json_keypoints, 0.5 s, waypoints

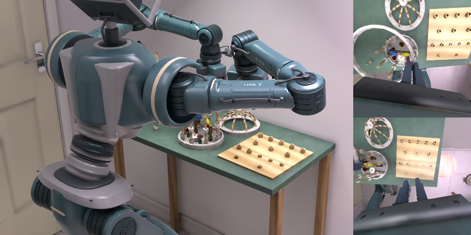R 351 -225 208, 22 6 -97, 26 -97 0, 18. L 389 -47 172, 1 -1 -100, -31 -95 1, 5. Base. Camera -906 -1119 864, 66 63 -41, 68 -73 -4
{"right": {"points": [325.1, -232.5, 324.7, 346.1, -207.1, 207.7, 355.9, -243.7, 207.7]}, "left": {"points": [388.1, -45.8, 292.4, 385.0, -58.9, 172.5, 392.9, -34.7, 172.4]}, "base": [0.0, 0.0, 0.000]}

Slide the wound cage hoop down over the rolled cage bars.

{"right": {"points": [325.4, -232.3, 324.4, 346.4, -206.9, 207.4, 356.2, -243.4, 207.4]}, "left": {"points": [368.1, -66.1, 275.1, 365.7, -80.4, 155.2, 372.4, -55.0, 154.9]}, "base": [0.1, 0.0, 0.000]}
